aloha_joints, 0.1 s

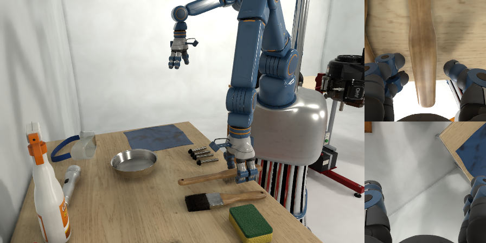R joints -39 47 -9 73 -11 72 -53, 486 87 274, 0 0 -100, 0 100 0, 115, tips 0 -72 116, 15 70 117, -15 70 117. L joints 72 22 -13 119 8 20 44, 76 557 35, 0 0 -100, 70 -72 0, 50, tips 0 37 115, 15 -36 117, -15 -36 117. Torso joints 273. Camera -77 1245 450, 41 -84 -35, -90 -43 -2
[1.251, 0.392, -0.233, 2.071, 0.132, 0.344, 0.773, 0.43, 0.000, 0.037, 0.115, 0.015, -0.036, 0.117, -0.015, -0.036, 0.117, -0.687, 0.816, -0.156, 1.271, -0.189, 1.258, -0.926, 1.00, 0.000, -0.072, 0.116, 0.015, 0.070, 0.117, -0.015, 0.070, 0.117, 0.273]

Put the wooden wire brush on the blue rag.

[1.251, 0.391, -0.233, 2.071, 0.132, 0.345, 0.774, 0.39, 0.000, 0.034, 0.115, 0.015, -0.032, 0.117, -0.015, -0.032, 0.117, -0.687, 0.816, -0.156, 1.272, -0.189, 1.258, -0.926, 1.00, 0.000, -0.072, 0.116, 0.015, 0.070, 0.117, -0.015, 0.070, 0.117, 0.273]
